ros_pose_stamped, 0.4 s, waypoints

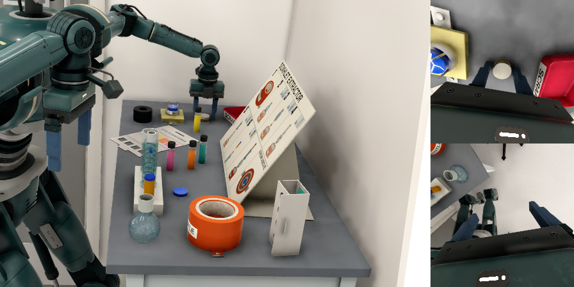R 249 -302 1108, -1 -1 -100, 0 -100 1, 110. L 315 623 865, 0 0 -100, 95 31 0, 49. Base. Camera 639 -1169 1539, -14 91 -39, 98 19 10
right_pose: {position: {x: 0.2493, y: -0.3018, z: 1.1076}, orientation: {x: 1.000, y: 0.000, z: -0.003, w: 0.003}}
right_gripper: {position: 0.1100}
left_pose: {position: {x: 0.3154, y: 0.6234, z: 0.8655}, orientation: {x: 0.589, y: 0.808, z: 0.000, w: 0.002}}
left_gripper: {position: 0.0488}
base: {forward: 0.0000, left: 0.0000, turn_left: 0.000}

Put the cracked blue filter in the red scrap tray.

right_pose: {position: {x: 0.2497, y: -0.3012, z: 1.1080}, orientation: {x: 1.000, y: 0.000, z: 0.000, w: 0.000}}
left_pose: {position: {x: 0.3086, y: 0.6221, z: 0.9050}, orientation: {x: 0.589, y: 0.808, z: -0.003, w: 0.004}}
base: {forward: -0.0002, left: 0.0001, turn_left: 0.000}
